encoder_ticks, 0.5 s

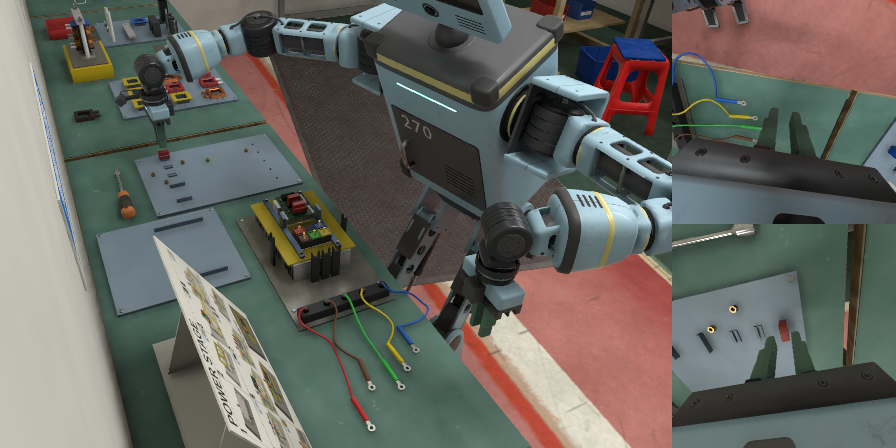R joints 107 70 -98 57 96 -77 0, 478 -657 62, -1 0 -100, -24 -97 0, 22. L joints 127 78 -106 120 -90 86 23, 403 390 143, 1 0 -100, 32 95 0, 17. Torso joints 431. Base. Camera 1088 751 911, -53 -59 -61, -76 65 3
3269,2848,936,2695,3136,1167,2046,22,3492,2936,847,3415,1030,3025,2310,17,431,0,0,2048

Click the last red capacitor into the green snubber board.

3214,2829,939,2667,3153,1215,2045,25,3492,2936,847,3415,1030,3025,2309,17,431,0,0,2048
